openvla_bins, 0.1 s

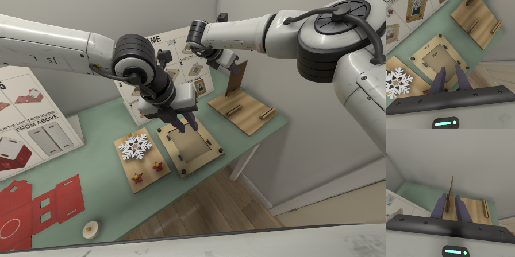R 169 -251 615, 59 2 81, 64 61 -47, 30. L -15 -5 461, 30 40 87, 95 -14 -27, 32. Base. Head -4 52. Camera 1285, 0 -62 -79

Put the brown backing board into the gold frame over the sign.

129 128 128 128 128 128 0 128 128 128 128 128 128 64 128 128 128 128 128
